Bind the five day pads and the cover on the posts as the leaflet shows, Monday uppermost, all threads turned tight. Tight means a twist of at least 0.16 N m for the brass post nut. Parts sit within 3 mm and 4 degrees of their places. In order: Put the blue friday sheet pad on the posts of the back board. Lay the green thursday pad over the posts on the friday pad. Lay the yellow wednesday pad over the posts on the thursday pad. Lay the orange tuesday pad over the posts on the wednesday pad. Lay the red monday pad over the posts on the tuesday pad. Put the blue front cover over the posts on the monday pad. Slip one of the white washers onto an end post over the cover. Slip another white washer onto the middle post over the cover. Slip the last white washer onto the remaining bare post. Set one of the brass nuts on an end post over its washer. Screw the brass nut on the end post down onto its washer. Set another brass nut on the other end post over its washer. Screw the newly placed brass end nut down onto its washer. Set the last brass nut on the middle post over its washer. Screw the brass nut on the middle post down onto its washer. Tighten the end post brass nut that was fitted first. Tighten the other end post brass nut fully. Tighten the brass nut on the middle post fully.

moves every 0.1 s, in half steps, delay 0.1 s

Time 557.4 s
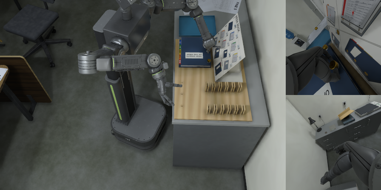C555 R517777436583553481456541420081t513490603i518589604m503590605r489590602l476588586e418732455 L592895615500600500482500402012t514478591i514444592m506463562r492466555l482467550e552800635

L499498502500596500500t501490496i502510495
L499498502500626500500m500500497l501500498
L499498502500640500500t501489496i502510496m500500497r500500498l501500498e459482585
L499498502500644500500r500500498
L500498500498644499500m500500497r500500498l500500498
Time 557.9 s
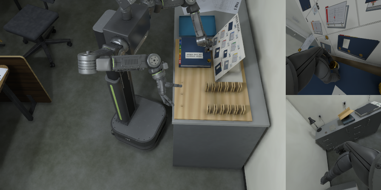C555 R517777436583553481456541420081t513490603i518589604m503590605r489590602l476588586e418732455 L592895615499600500427500432011t514478591i515445592m506463558r492466552l483467547e548796644

L500498500498644499500r500500498l500500498
L500498500498646499500e466478550
L500498500500646500500m500500498r500500498l500500498
L498498499501646498500
L498498499500646500500
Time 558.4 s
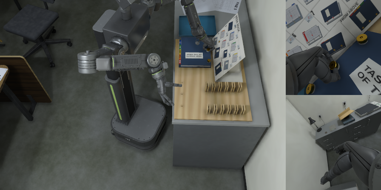C555 R517777436583553481456541420081t513490603i518589604m503590605r489590602l476588586e419732455 L592895615500600500404500528011t514478591i515446592m506463555r492466550l482467545e540792657

L498500499500646500500m500499498r500499499l500499499
L498500499500646500500
L497500500500644500500
L497500500500644500500
L498498499500636500500r500499499l500499499
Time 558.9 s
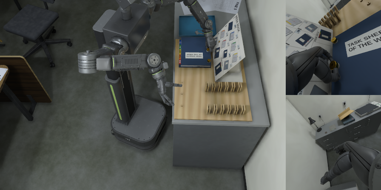C555 R517777436583553481456541420081t513490603i518589604m503590605r489590602l476588586e419732455 L592895615501600500476500597011t515478591i515446592m506462552r492465548l482466543e542796653

L498498499500598500500
L498498499499554502500
hold
hold
hold
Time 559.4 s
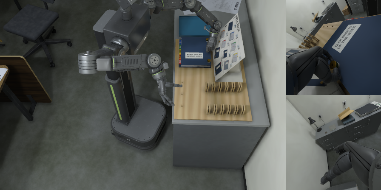C555 R517777436583553481456541420081t513490603i518589604m503590605r489590602l476588586e418732455 L592895614500600500539500592011t515478591i515445592m506462552r492465547l482465542e548803640

hold
L499498502501484498500t500494498i500505498
L499498502501462498500t500499500i500501500
L499500502500426500500t500501500i500499500
L499498502500394500500t500502500i500498500
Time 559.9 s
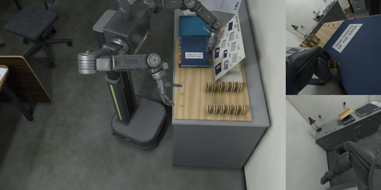C555 R517777436583553481456541420081t513490603i518589604m503590605r489590602l476588586e419732455 L592895615500600500532500595012t515478591i515445592m506462552r492465547l482465542e547802642

L499498502500372500500t500503500i500498500
L499496502498362499500i500498500
L497496500498358499500m500500501
L497496500498358499500t500499500m500501504r500502502l500500502
L497496500497358498500m500501505r500501505l501502503e498480509
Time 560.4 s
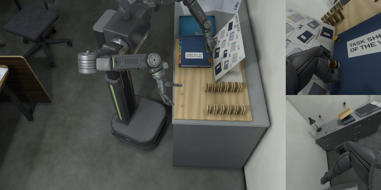C555 R517777436583553481456541420081t513490603i518589604m503590605r489590602l476588586e419732455 L592895615500600501449499586016t515481591i515442592m506462552r492465547l482465542e540795657

L496498502500358497500m500500505r500501505l501502505e500502500
L494500505502358501500t500498499m500500504
L492500504503358502500l500500502
L493500502502360501500r500500501
L493500499502360501500t501498499
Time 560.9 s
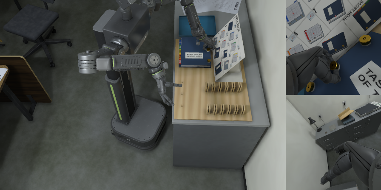C555 R517777436583553481456541420081t513490603i518589604m503590605r489590602l476588586e419732455 L592895615500600499400500502016t514481591i515442592m506463559r492466552l482467547e540794656

L494500498502360501500e542528426
L494500498502358501500t501498499
L496498499502358501500e543524409
L495498496502366501500e542512406
L496498495502404501500
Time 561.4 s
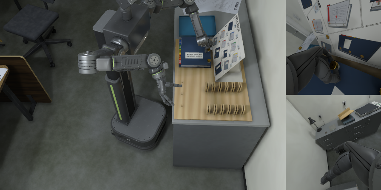C555 R517777436583553481456541420081t513490603i518589604m503590605r489590602l476588586e419732455 L592895615500600499445499416015t514480590i515442592m506463559r492466553l482467548e548800643

L498498496503446500500
L498498499
L499498502500494500500t500500501m500500501r500500501l500500501
hold
Lt500501500
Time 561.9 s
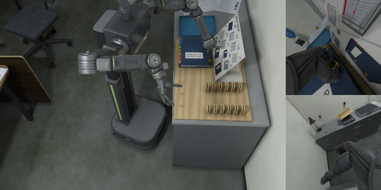C555 R517777436583553481456541420081t513490603i518589604m503590605r489590602l476588586e418732455 L591895615500600500485500401014t515479590i515442592m506463560r492466553l482467548e552801634

L500500500500502500500t499500500i500506499m499500502r500500502l500500502
L500500500500504500500
L500500500500508500500i500506499
L497498500500512500500t500497499i500502499
L497498500500536500500t501493498i501505497m500500498r500500498l500500498e500488510
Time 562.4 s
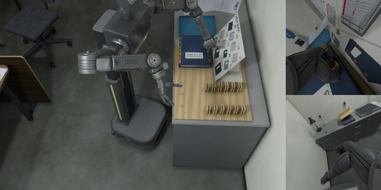C555 R517777436583553481456541420081t513490603i518589604m503590605r489590602l476588586e419732455 L592895615500600500483500401013t514479591i514445592m505463562r492466555l482467550e552801634

L500498500500576500500t501490496i502509495m500500497l501500498
L500498500500614500500t501490496r500500497
L499498502500634500500t501489496i502511495m500500497l501500498
L499500502498642499500r500500498e455484587
L500500500500644500500m501500497r500500498l500500498
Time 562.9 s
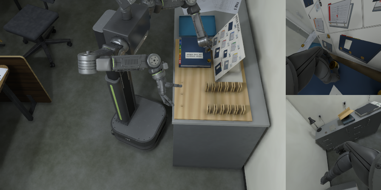C555 R517777436583553481456541420081t513490603i518589604m503590605r489590602l476588586e419732455 L592895615500600500434500425011t514478590i515445592m505463559r492466553l483467548e549797642

L500498500500646500500r500500498l500500498
L500498500500646500500
L500498500500646500500m500500498r499500498l500500498e474476540
L500498500498646499500
L500498500498646499500i502510495m500500498r500500498l500499498
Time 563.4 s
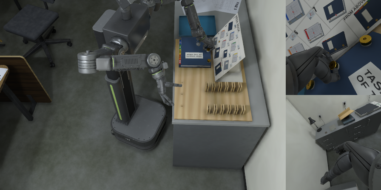C555 R517777436583553481456541420081t513490603i518589604m503590605r489590602l476588586e419732455 L592895615500600500402500518011t514478591i515446592m506463555r492466550l482467545e540793657

L500500500500646500500
L498500499500644500500
L498500499501644498500m500499499r500499499l500499499
L498500499500644500500
L497500500500644500500
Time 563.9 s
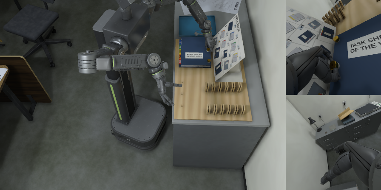C555 R517777436583553481456541420081t513490603i518589604m503590605r489590602l476588586e419732455 L592895615500600500466500594011t515478591i515446592m506463553r492466548l482466543e541796655

L497498500499620502500
L497498500499576502500r499499499
hold
hold
hold
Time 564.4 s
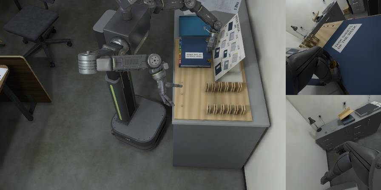C555 R517777436583553481456541420081t513490603i518589604m503590605r489590602l476588586e418732455 L592895614500600500538500592011t515478591i515445592m506462553r491465547l482465543e548803641

hold
L498498499500484500500t500492497i501508497r500499500
L500498500500462500500t500497499i500503499r500499500
L499500502501426498500t500501500i500499500r500501500
L499500502501394498500t500502500r500501500
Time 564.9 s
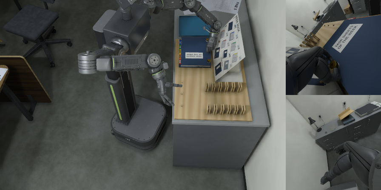C555 R517777436583553481456541420081t513490603i518589604m503590605r489590602l476588586e418732455 L592895615500600500532500595011t514478591i514445592m506462553r491464547l482465543e547803642

L499498502500372500500t500503500i500498500
L498496503498362499500i500498500
L496496502498358499500
L497496500497358498500m500501503r500500501l500501501
L497496500497358498500t500499500m500501506r500501505l500502504e498478509
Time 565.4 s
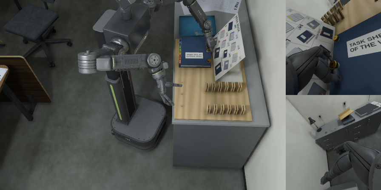C555 R517777436583553481456541420081t513490603i518589604m503590605r489590602l476588586e419732455 L592895615500600501449499586016t514481591i515442592m506462553r491465547l482465543e540795657

L496498502498358499500m500500505e500502500
L494500505502358501500m500500503
L492500504503360502500
L493500499503360502500t501498499
L493500499502360501500
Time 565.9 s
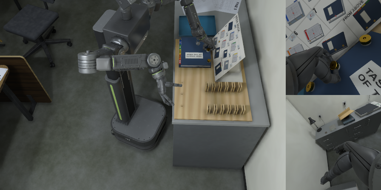C555 R517777436583553481456541420081t513490603i518589604m503590605r489590602l476588586e419732455 L592895615500600499400500502016t514481591i515442592m506463558r491466552l481467546e540794657

L494500498502358501500e542534423
L494500498502358501500
L494500498502358501500e543524409
L494500498502366501500e544510407
L495498496502404501500
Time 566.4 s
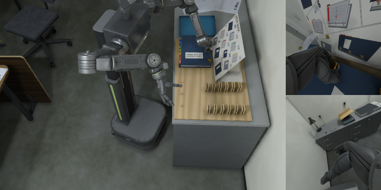C555 R517777436583553481456541420081t513490603i518589604m503590605r489590602l476588586e419732455 L592895615500600499445499416015t514480590i515442592m506463558r491466552l481467547e547801643

hold
L500496497502480501500
Lm500500501r500500501l501500501
hold
Lt500501500
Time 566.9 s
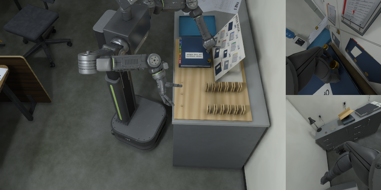C555 R517777436583553481456541420081t513490603i518589604m503590605r489590602l476588586e418732455 L591895615499600500485500401014t514479590i515442592m506463559r491466552l482467547e552801635

Lt500495500i500505500m499500503r500500503l500500503
L500500500498504499500e505492494
L500500500498508499500t500496500i500505500
L500498500500512500500t500498499i500503498
L499498502500536500500t501495497i502507496m500500498r500500498l501500498
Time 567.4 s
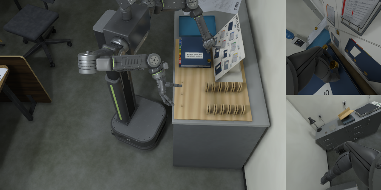C555 R517777436583553481456541420081t513490603i518589604m503590605r489590602l476588586e418732455 L592895615500600500482500402011t514477591i514444593m505463562r492466555l482467550e552800634

L502498501500576500500t501491496i502510494
L500500503500614500500i502510495m501500497r500500497
L499500502500634500500t501489496m501500497l501500498
L499500502500642500500i502510496r500500498e457482585
L500500500498644499500m500500497r500500498l500500498
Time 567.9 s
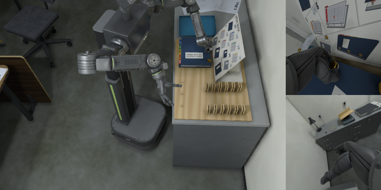C555 R517777436583553481456541420081t513490603i518589604m503590605r489590602l476588586e418732455 L592895615499600500427500432011t514477590i515445591m506463558r492466552l483467547e549797642

L502498501498646499500r500500498l500500498
L502498501498646499500
L500500500501646498500t502489496m500500498r500500498l500500498
L501500498501646498500
L501500498501646498500
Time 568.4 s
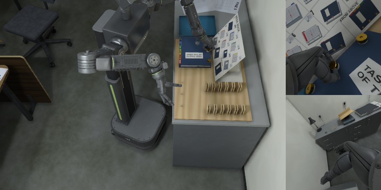C555 R517777436583553481456541420081t513490603i518589604m503590605r489590602l476588586e419732455 L592895615500600500404500528011t513478591i515445592m506463555r492466550l482467545e540793657

L501500498500646500500m500499498r500499498l500499499
L501500498500646500500
L498500499499646502500
L498500499499646502500
L498500499500644500500
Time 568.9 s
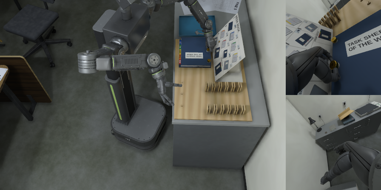C555 R517777436583553481456541420081t513490603i518589604m503590605r489590602l476588586e419732455 L592895615501600500476500597011t515478591i515446592m506462553r492465548l482466543e542795654

L497498498500620500500
L497498498500576500500
hold
hold
hold
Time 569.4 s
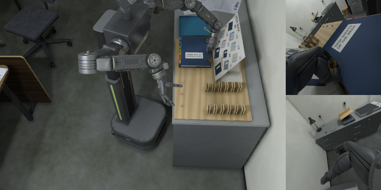C555 R517777436583553481456541420081t513490603i518589604m503590605r489590602l476588586e419732455 L592895614501600500539500592011t515478591i515445592m506462553r492465548l482466543e548803640

hold
L497498500500482500500t501492497i501507497r500499500l500499500
L499498502500462500500t500497499i500503499
L499500502500426500500t500501500i500499500r500501500l500501500
L499500502500394500500t500502500r500501500l500501500
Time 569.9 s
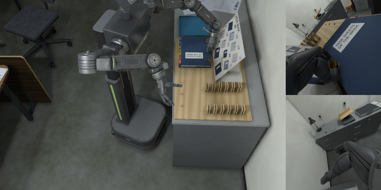C555 R517777436583553481456541420081t513490603i518589604m503590605r489590602l476588586e418732455 L592895615500600500528500596011t514478591i515445592m506462553r492465548l482465543e548802642

L499498502500372500500t500503500i500498500
L499496502498362499500i500498500
L496496502498358499500
L497496500497358498500
L496496502498358499500m500500501r500500501l500500501e492486514
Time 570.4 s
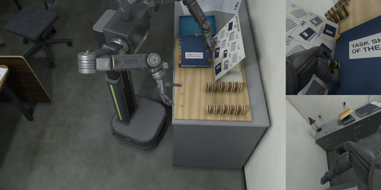C555 R517777436583553481456541420081t513490603i518589604m503590605r489590602l476588586e419732455 L593895615500600501441499581016t514481591i515442592m506462553r492466548l482466543e540794656

L496498502498358499500
L492500504502358501500i500499500
L493500502502358501500t501499499e527520462
L493500502502358501500t501498499
L494498501503358500500
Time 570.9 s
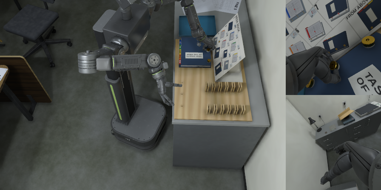C555 R517777436583553481456541420081t513490603i518589604m503590605r489590602l476588586e419732455 L592895615500600499400500492017t514481591i515441592m506462554r492466549l481466544e540794656

L494498501502358501500e540532425
L494500498502358501500
L494500498502358501500e540526412
L494500498502366501500e540516409
L495498496502404501500
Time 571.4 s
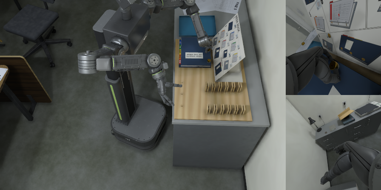C555 R517777436583553481456541420081t513490603i518589604m503590605r489590602l476588586e419732455 L592895615500600499454499411016t514480590i515441592m506462554r492466549l481466544e548800642

L498496496502446501500
hold
Lm500501504r500500502l501501503
Lm500500505
Li499500499m500500505r500499504
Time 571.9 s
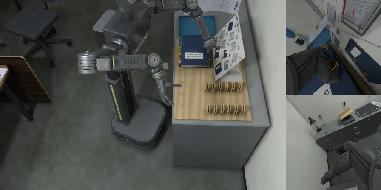C555 R517777436583553481456541420081t513490603i518589604m503590605r489590602l476588586e418732455 L591895615499600500485500401015t515479590i515441592m506463556r492466550l482467546e552801634

L500500500500502500500t500496500i500505499m500500506r500500505l500500504
L500500500500504500500i500505500e505494494
L499498502501508498500t500496500e506490492
L499498502501512498500t500499499i500501499
L499498502500536500500t500495498i501505497m500500498r500500499l500499498
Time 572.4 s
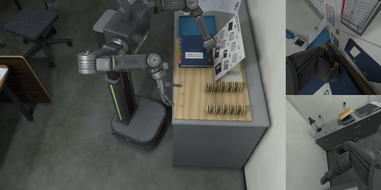C555 R517777436583553481456541420081t513490603i518589604m503590605r489590602l476588586e419732455 L592895615500600500482500402011t514477591i514444592m506463563r492466555l482467550e552800634

L500500503500576500500t501491496i502509495m500500497r500500497l501500498
L499500502500612500500l501500498
L499500502500634500500t501489496i502510496m500500497l501500498e465482581
L499500502500642500500r500500498
L499500502500646500500m500500497r500500498l500500498e449486589
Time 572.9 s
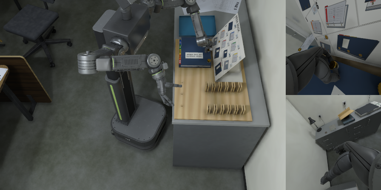C555 R517777436583553481456541420081t513490603i518589604m503590605r489590602l476588586e419732455 L592895615500600500427500431011t514477590i515445591m506463559r492466552l483467547e549797642

L502500501500646500500r500500498l500500498
L502498501498646499500
L502498501498646499500i501509496m500500498r499500498l500500498
L502500501498646499500
L501500498500646497500
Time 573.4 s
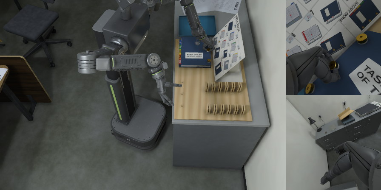C555 R517777436583553481456541420081t513490603i518589604m503590605r489590602l476588586e419732455 L592895615500600500404500528011t514478591i515445591m506463556r492466549l482467545e540793657

L501500498501646498500m500500498r500499498l500499499
L500500500500646500500e518528471
L500500500502646501500
L500500500502646501500
L498500499500646500500
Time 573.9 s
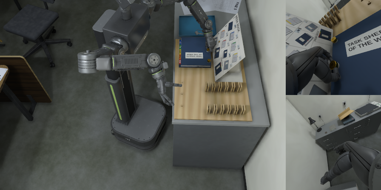C555 R517777436583553481456541420081t513490603i518589604m503590605r489590602l476588586e419732455 L592895615501600500475500597011t516478591i515445591m506463553r492465547l482466543e541796655

L498498499499620502500
L498498499499576502500
hold
hold
hold
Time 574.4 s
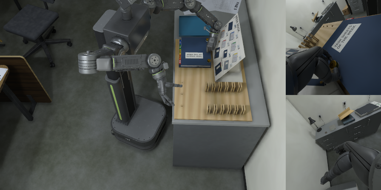C555 R517777436583553481456541420081t513490603i518589604m503590605r489590602l476588586e419732455 L592895615500600500538500592011t516477590i515445591m506463553r492465547l482466543e548804640

hold
hold
hold
L498498499500484500500t500492497i501507497m500499499r500499500l500499500
L500500500500462500500t500497499i500502499m500500499
L500500500500426500500t500501500i500499500m500501500r500501500l500501500
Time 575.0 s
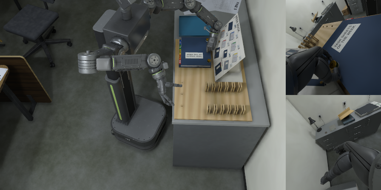C555 R517777436583553481456541420081t513490603i518589604m503590605r489590602l476588586e419732455 L592895615500600500537500593011t515477591i515445591m506463553r492465547l482466543e548804640

L499500502500394500500t500502500m500501501r500501500l500501500
L499498502498372499500t500503500i500498500
L496496502498362499500
L496496502498358499500
L496496502498358499500
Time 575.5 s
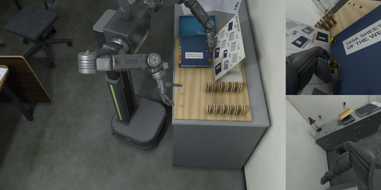C555 R517777436583553481456541420081t513490603i518589604m503590605r489590602l476588586e419732455 L593896615500600501467499595015t515480591i515443591m506463554r492466548l481466543e541797654

L497496500498358499500e498478509
L496498502501358498500
L492500504502358501500
L492500504502358501500t501498499
L493500502502358501500e532528449
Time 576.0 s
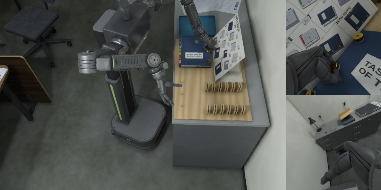C555 R517777436583553481456541420081t513490603i518589604m503590605r489590602l476588586e419732455 L593895615500600499402500522016t515481591i514442591m506463554r492466548l481466543e540793657

L493500499502360501500
L494500498502360501500e543532422
L494500498502366501500
L494498498503404502500t500499500e531518438
L496498499503446502500
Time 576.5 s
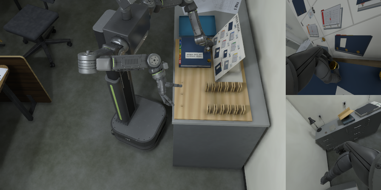C555 R517777436583553481456541420081t513490603i518589604m503590605r489590602l476588586e419732455 L592895615500600499429499429015t515480590i514442591m506463554r492466548l481466543e547799646

hold
Lm500500503r500500502l501500501
Lt499500500i500499500m500500504
Ll500500501
L498500499501502498500t499495500i500504500m500500506r500500507l500501506
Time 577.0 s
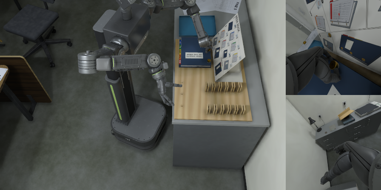C555 R517777436583553481456541420081t513490603i518589604m503590605r489590602l476588586e418732455 L592895615499600500448500415014t515480590i514442591m506463556r492466549l482466544e549800641

L498500499500504500500
L497500500500512500500t499498500i500505500r500500505
L497498500500526500500t500498499i500503499r500500501
L499498502498538499500t501491496i502510495m500500498r500500498l500500499
L497498500498544499500t502483492i503515491m500500497l501500498
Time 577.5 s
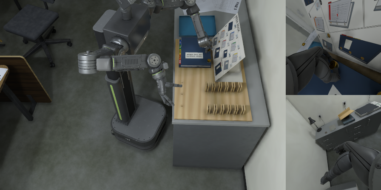C555 R517777436583553481456541420081t513490603i518589604m503590605r489590602l476588586e419732455 L592895615499600500443500418011t514478591i514444592m506464562r492466556l482467550e548800642

L499498502498546499500t502482492i504516491r500500497
L499498502500548500500t502481491i504517491m500500497l501499498
L500498500500548500500r500500498l501500498
L501498498500548500500m500500497r500500498l500500498e492486519
L499498502500546500500r500500498l500500498
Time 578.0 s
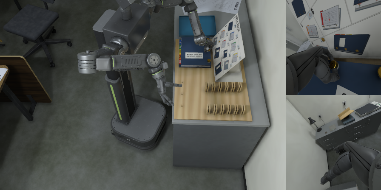C555 R517777436583553481456541420081t513490603i518589604m503590605r489590602l476588586e419732455 L592895615500600500419500441010t514477591i514444592m506463558r492466552l483467547e546798647

L499500502500546500500
L499500502500546500500m500500498r500500498l500500498
L499500502501548498500
L499500502500548500500
L499500502500548500500m500499498r500499498l500499499
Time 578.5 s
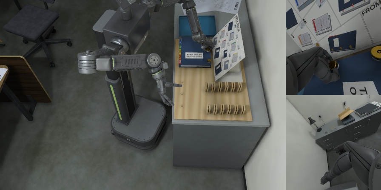C555 R517777436583553481456541420081t513490603i518589604m503590605r489590602l476588586e419732455 L592895615499600500404500471010t514477591i514445592m506463555r492466549l482467544e543795652

L499500502500546500500
L499500502498546499500
L500500500498546499500
L500500500500546500500i504518489r499499499l500499499
L500500500501546498500
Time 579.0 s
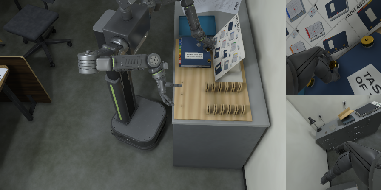C555 R517777436583553481456541420081t513490603i518589604m503590605r489590602l476588586e419732455 L592895615500600500400500505011t514477591i514444592m506462553r492465548l482466543e541794656

L500500500501546498500
L500500500500548500500
L500498500500548500500
L500498500500548500500
L500498500498546499500
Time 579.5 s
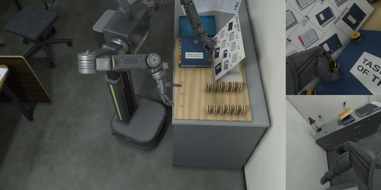C555 R517777436583553481456541420081t513490603i518589604m503590605r489590602l476588586e419732455 L592895615500600501407499538011t515477591i514445592m506462553r491464547l482465542e539793658

L500498500498546499500
L500498500500546500500
L498500499500542500500
L498500499500532500500
L498498499500524500500
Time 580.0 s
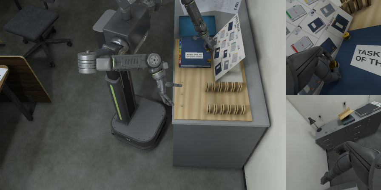C555 R517777436583553481456541420081t513490603i518589604m503590605r489590602l476588586e419732455 L592895615500600500425499566011t516477591i514445592m506462553r491464547l482465542e539792658

L498498499500518500500
L497498500500500500500
hold
hold
hold
